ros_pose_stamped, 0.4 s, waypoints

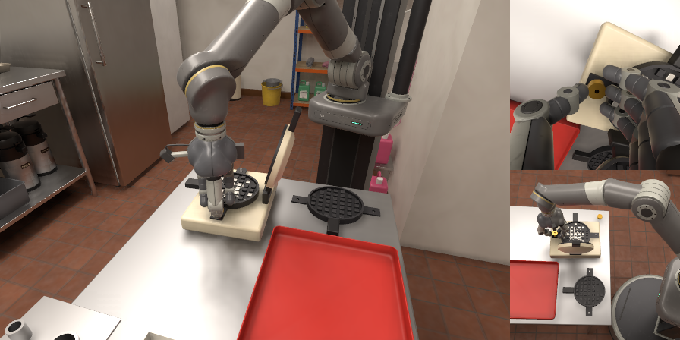R 717 -24 87, -3 -3 -100, -73 -68 5, 23, tips 0 -21 175, 30 19 177, 0 25 178, -30 19 177. Base. Camera 1097 368 497, -69 -51 -51, -60 80 0
pose: {position: {x: 0.7168, y: -0.0244, z: 0.0871}, orientation: {x: 0.917, y: -0.398, z: -0.009, w: 0.022}}
gripper: {position: 0.0226}
thumb: {thumb_x: 0.0000, thumb_y: -0.0210, thumb_z: 0.1746}
index: {index_x: 0.0303, index_y: 0.0186, index_z: 0.1770}
middle: {middle_x: 0.0000, middle_y: 0.0249, middle_z: 0.1783}
ring: {ring_x: -0.0303, ring_y: 0.0187, ring_z: 0.1769}
base: {forward: 0.0000, left: 0.0000, turn_left: 0.000}

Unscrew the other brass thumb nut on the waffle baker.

pose: {position: {x: 0.7140, y: -0.0240, z: 0.0871}, orientation: {x: 0.999, y: 0.037, z: 0.002, w: 0.024}}
gripper: {position: 0.0079}
thumb: {thumb_x: 0.0000, thumb_y: -0.0168, thumb_z: 0.1735}
index: {index_x: 0.0303, index_y: 0.0184, index_z: 0.1770}
middle: {middle_x: 0.0000, middle_y: 0.0177, middle_z: 0.1771}
ring: {ring_x: -0.0303, ring_y: 0.0177, ring_z: 0.1769}
base: {forward: 0.0005, left: 0.0000, turn_left: 0.000}
